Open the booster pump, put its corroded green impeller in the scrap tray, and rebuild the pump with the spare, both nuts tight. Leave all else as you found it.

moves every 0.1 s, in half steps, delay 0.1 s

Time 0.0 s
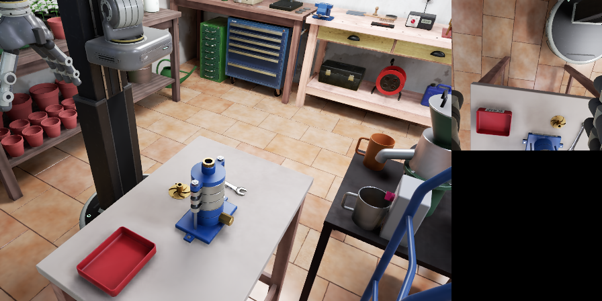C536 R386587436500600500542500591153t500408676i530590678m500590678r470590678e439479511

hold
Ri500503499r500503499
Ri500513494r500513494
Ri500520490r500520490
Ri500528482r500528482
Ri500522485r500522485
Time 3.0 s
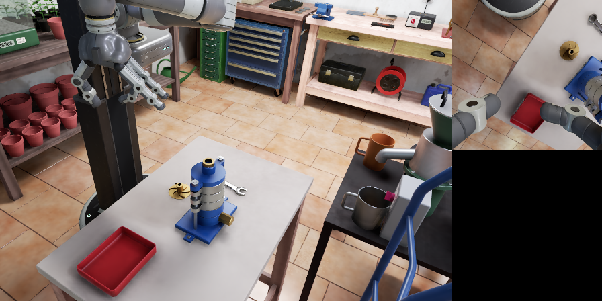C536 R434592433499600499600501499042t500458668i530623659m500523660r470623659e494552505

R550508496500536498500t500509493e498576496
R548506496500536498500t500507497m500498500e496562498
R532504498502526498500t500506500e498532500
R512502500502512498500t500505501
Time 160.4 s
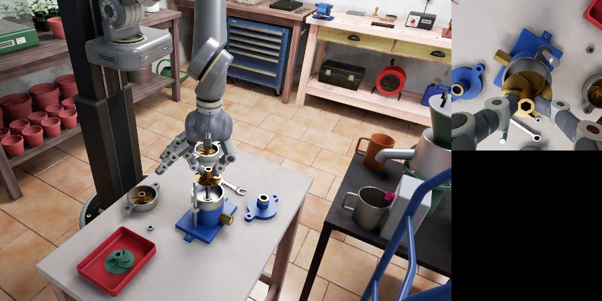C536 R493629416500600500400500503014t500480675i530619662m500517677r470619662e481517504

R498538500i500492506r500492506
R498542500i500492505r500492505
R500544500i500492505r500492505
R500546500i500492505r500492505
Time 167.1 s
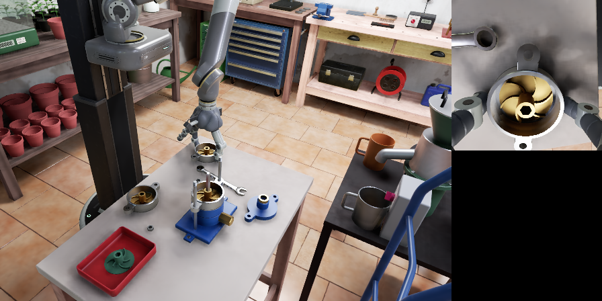C536 R488667493500600500428500570085t500444676i530615665m500551678r470617664e498520553

R500448490500498500500i500493505r500492505
R500426482500496500500i500494504r500492505
R502408468500494500500i500497501r500492504e466446508
R502402452500492500500i500501499r500492504
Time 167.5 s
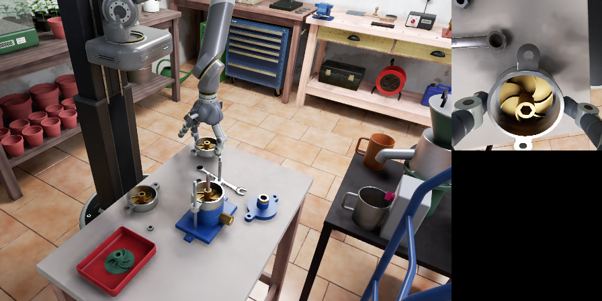C536 R488658491500600500427500568084t500444676i530607671m500551678r470607670e494513555

R504408438500492500500i500499500r500493504
R504418428500492500500i500495503r500493503
R506426422500492500500
R506430416500492500500
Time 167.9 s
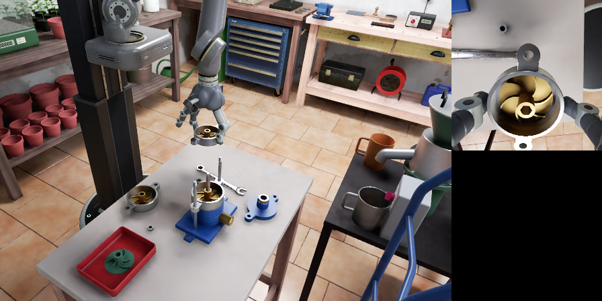C536 R489639478500600500423500564084t500444676i530605672m500551678r470598675e487503552

R506436412500492500500
R504440408500494500500
R506446406500494500500
R506452406500492500500
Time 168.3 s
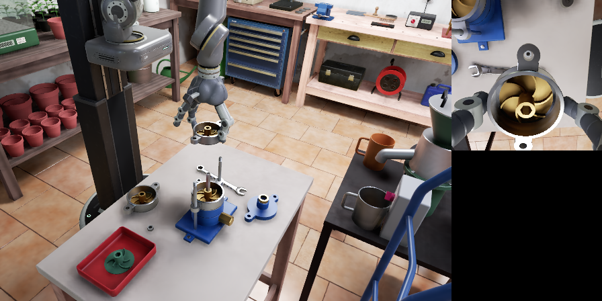C536 R490625459500600500420499559084t500444676i530601674m500551678r470595676e485502541

R506456404498492498500
R506460400498492498500
R506468400498492500500
R506476400498494500500
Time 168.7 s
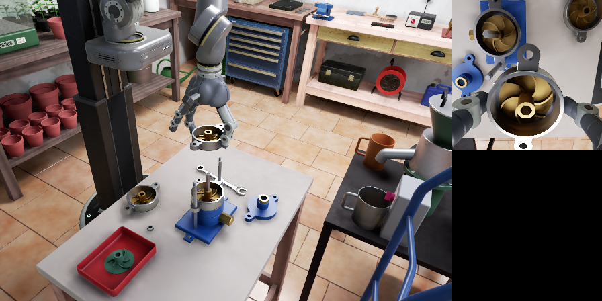C536 R492616438500600500416499554084t500444676i530600674m500551678r470595676e484505527

R506490414500494498500
R504502430500494498500
R502510456498496498500
R502514478
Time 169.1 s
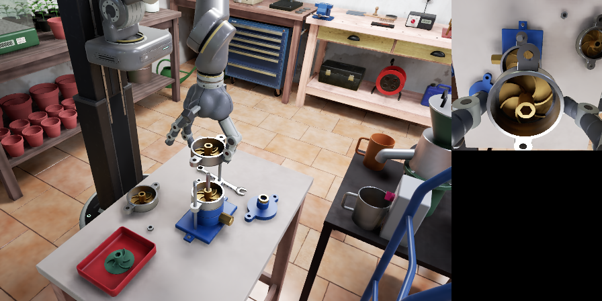C536 R493615419499600501413499550084t500444676i530600674m500551678r470595676e483513511

R502508494
hold
hold
hold
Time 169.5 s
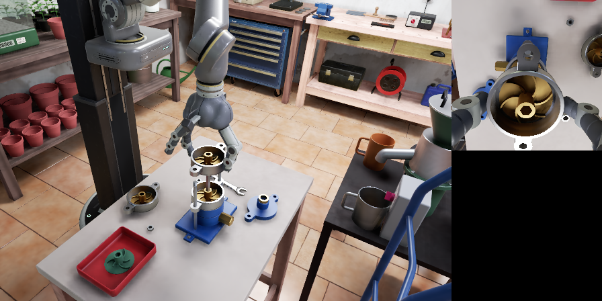C536 R493618415500600500413500550084t500444676i530600674m500551678r470595676e483515508

hold
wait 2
R500492502
hold
hold
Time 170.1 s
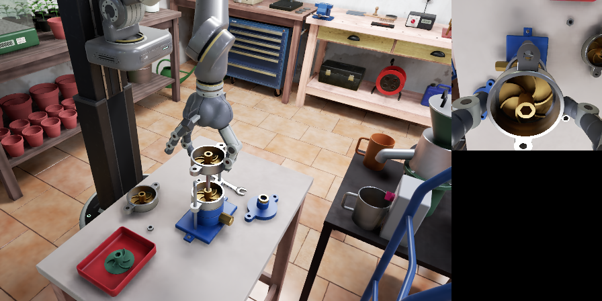C536 R493617416500600500413500550084t500444676i530600674m500551678r470595676e483515508

hold
R498506500
R498516500
R500524500
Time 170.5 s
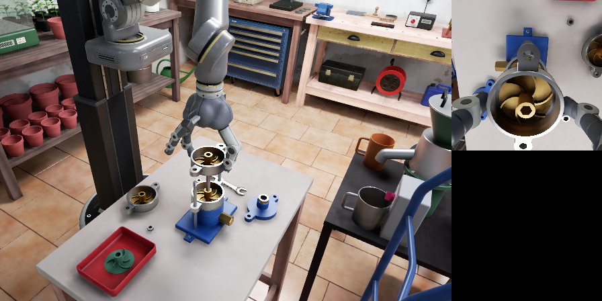C536 R493619416500600500413500550084t500444676i530600674m500551678r470595676e483515508

R500524500
R498518502
R498512502
R500508500
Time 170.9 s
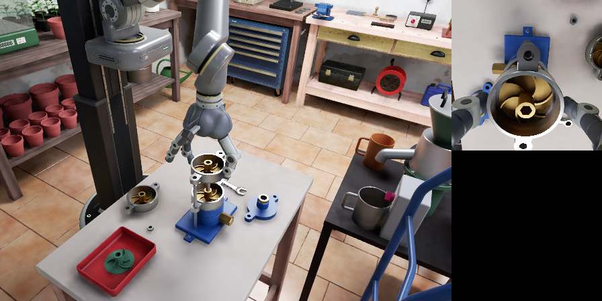C536 R493625416500600500413500550084t500444676i530600674m500551678r470595676e484518507

R500510500
R500520500
R500530502
R500538502
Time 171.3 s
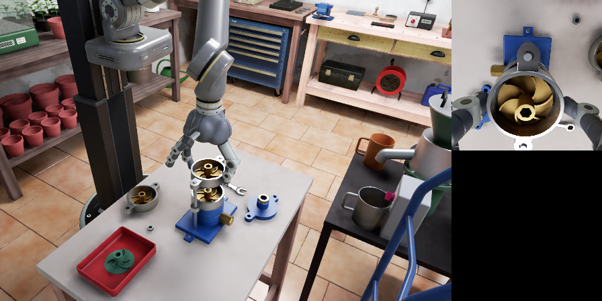C536 R493629415500600500413500550084t500444676i530600674m500551678r470595676e484520506

R500540502
R498538502
R498532500
R498522500
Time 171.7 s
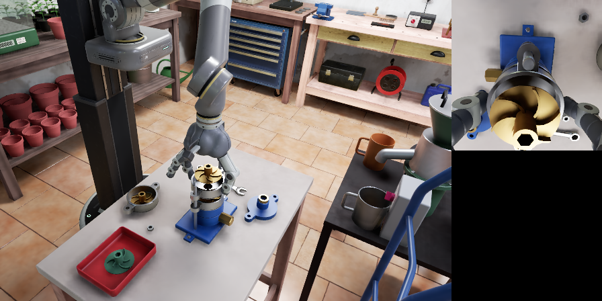C536 R493639416500600500413500550084t500444676i530600674m500551678r470595676e486525504

R500512500
hold
hold
hold
R498500502t500526497m500461492
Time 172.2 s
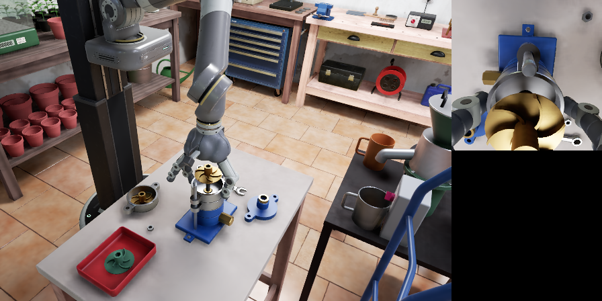C536 R493641416500600500413500550084t500444676i530600674m500551678r470595676e486527503

Rt500509500m500486499
R500498500t500499500m500501500
Rt500498500m500502500
R500488500t500497500m500503500
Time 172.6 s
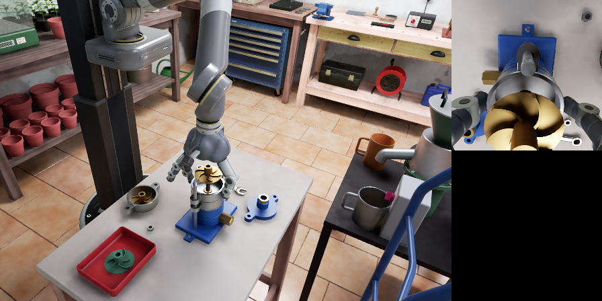C536 R493641416500600500413500550088t500442676i530600674m500553678r470595676e486527503

R500476502500498500500t500496500m500503500
R500464502500492500500m500503500
R500462500500486500500t500491500i500524482m500499500r500530481
R500466500500478500500t500499500
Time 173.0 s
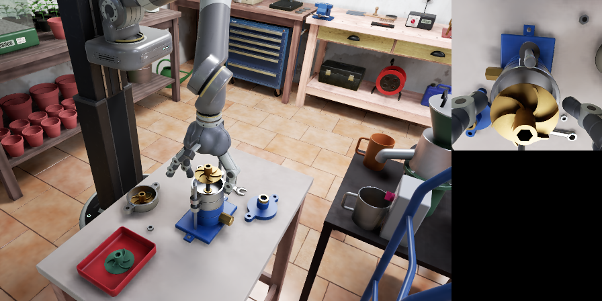C536 R493635416500600500411500546095t500438676i530601674m500556678r470595676e486524504

R500472500500470500500t500499500i500520485
R500474500500468500500
R498474500500466500500
R500474500500466500500t500505499
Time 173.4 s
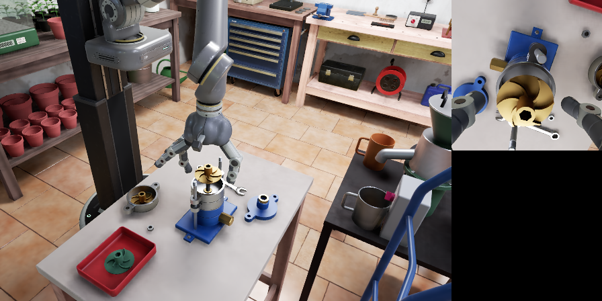C536 R493629416500600500403500525096t500436677i530624657m500554678r470624657e483519505

R500474500502468500500t500499499m500498500
R500478500502474500500t500511500i500496503m500480498r500498502
R500484500500480500500t500503500i500501500m500500501r500500499
R500492500500488500500t500506500m500504500
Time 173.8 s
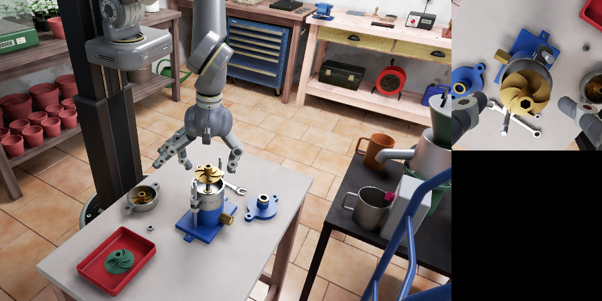C536 R493624416500600500400500503082t500440676i530623658m500545677r470624658e480514504

hold
Rr500505496
Rr500505496
Rt500504500m500495500
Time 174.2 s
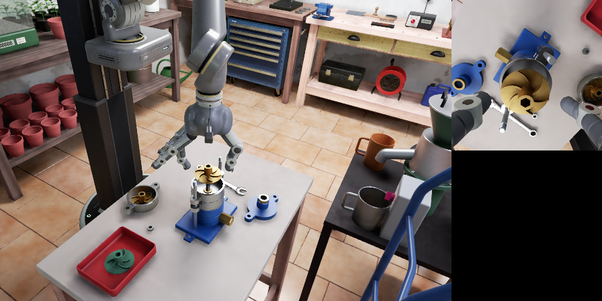C536 R493624416500600500400500499087t500443676i530625656m500553678r470621660e479513504

Rt500512500m500488500
Rt500512500m500488500
Rt500512500m500488500
Rt500512500m500488500
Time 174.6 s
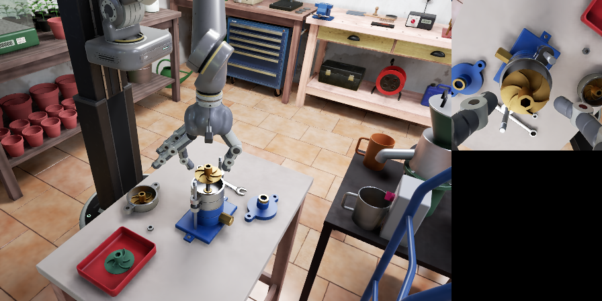C536 R493624416500600500400500499067t500453676i530625656m500543678r470625657e479513504

Rt500512500m500488500
Rt500512500m500488500
Rm500499500
Rt500506499i500498502m500492499r500499501
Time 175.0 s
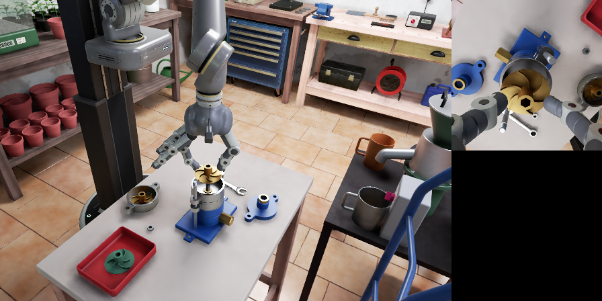C536 R493624416500600500400500499041t500466676i530625656m500530678r470625657e479513504

Rt500503500i500500501m500497500r500499500
Rt500504499i500499501m500494499
Rt500512497i500496504m500485495r500496503
Rt500502500i500499500m500498500r500501499
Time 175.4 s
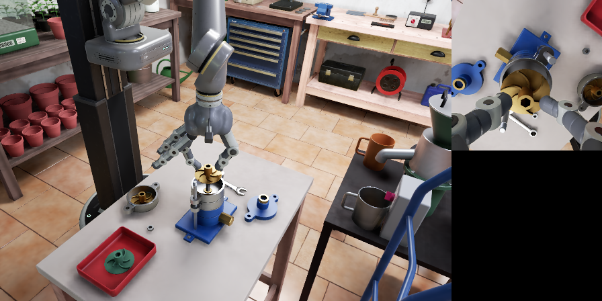C536 R493624416500600500400500499032t500470675i530624658m500525677r470623658e479513504

Rt500507498i500499501m500490497r500498502
Rt500497502i500503497m500507503r500503498
hold
Rm500508503
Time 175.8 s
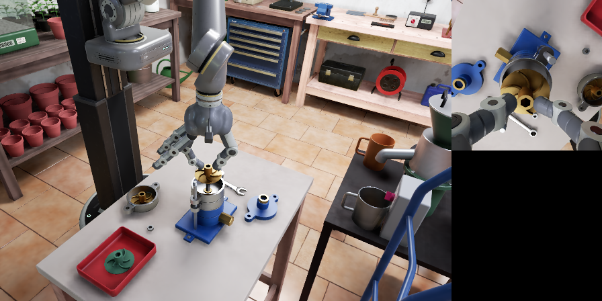C536 R493624416500600500400500499022t500475675i530623658m500520676r470624658e479513504

R500502500i500504497
Rt500499500m500501500
Ri500503497
R500502500
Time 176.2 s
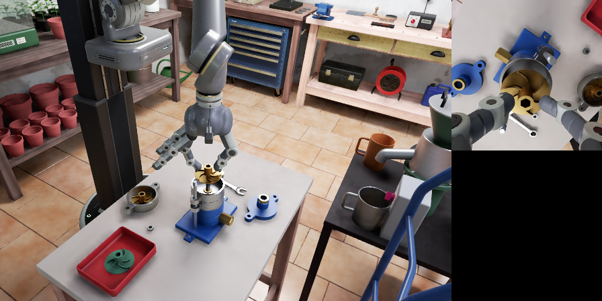C536 R493624416500600500400500499030t500473676i530624657m500525678r470625657e479513504

R500506500
R502512500t500505500m500496500
Rm500495500
Rt500505500
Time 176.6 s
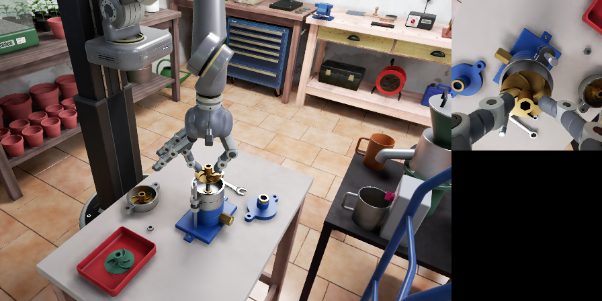C536 R493625416500600500400500499027t500474676i530625657m500524678r470625657e479514504

Rt500505500m500495500
Rt500505500m500495500
Rt500501500m500495500
R498504500m500499500
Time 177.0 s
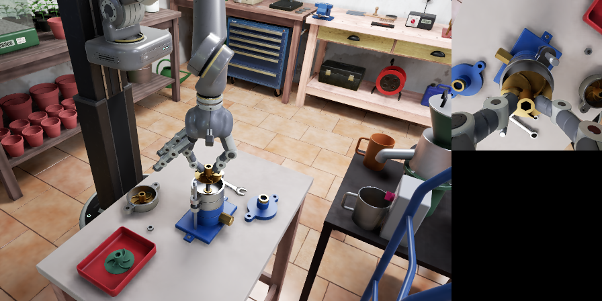C536 R493625416500600500400500499017t500478676i530625657m500519678r470625657e479514504

R498510500t500508497i500497502m500490496r500498502
R500518500t500515494i500493506m500480491r500494505
R500524500t500521491i500493506m500473487r500491508
R500526500i500492506r500492507
